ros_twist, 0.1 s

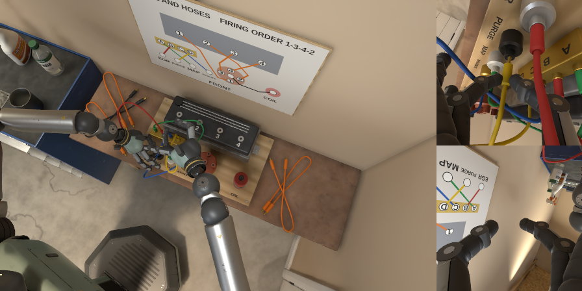R 642 18 393, 40 88 -26, -88 30 -36, 26, tips 0 -23 145, 23 100 132, 0 21 147, -23 102 130. L 584 121 101, 29 -47 -84, 79 61 -7, 6, tips 0 8 144, 23 -77 145, 0 -15 145, -23 -77 145. Base. Camera 453 -300 1309, 24 18 -96, 59 -81 0

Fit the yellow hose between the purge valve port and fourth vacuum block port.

right_twist: {linear: {x: 0.000, y: 0.000, z: 0.000}, angular: {x: 0.00, y: 0.00, z: 0.00}}
right_gripper: {position: 0.026}
right_thumb: {thumb_x: 0.000, thumb_y: 0.000, thumb_z: 0.000}
right_index: {index_x: 0.000, index_y: 0.000, index_z: 0.000}
right_middle: {middle_x: 0.000, middle_y: 0.000, middle_z: 0.000}
right_ring: {ring_x: 0.000, ring_y: 0.000, ring_z: 0.000}
left_twist: {linear: {x: -0.001, y: -0.001, z: -0.016}, angular: {x: 0.00, y: 0.00, z: 0.00}}
left_gripper: {position: 0.000}
left_thumb: {thumb_x: 0.000, thumb_y: -0.023, thumb_z: -0.018}
left_index: {index_x: 0.000, index_y: 0.000, index_z: 0.000}
left_middle: {middle_x: 0.000, middle_y: 0.029, middle_z: -0.025}
left_ring: {ring_x: 0.000, ring_y: 0.000, ring_z: 0.000}
cmd_vel: {linear: {x: 0.000, y: 0.000}, angular: {z: 0.00}}
